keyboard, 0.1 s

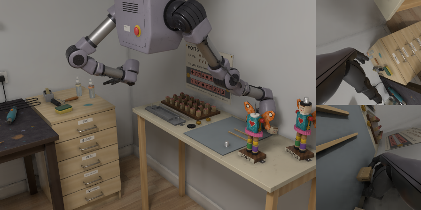R 513 835 1756, 39 85 37, -61 -7 79, 9, tips 16 29 108, 22 64 109, 5 44 74, -11 40 66, -27 37 60. L -296 631 1959, -90 42 10, -22 -24 -94, 96, tips 15 12 123, 26 -105 124, 5 -106 125, -16 -106 122, -40 -102 103. Base. Camera 1643, -1 37 93, 100 3 0

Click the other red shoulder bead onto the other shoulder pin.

R> x3 index 0 -1 0
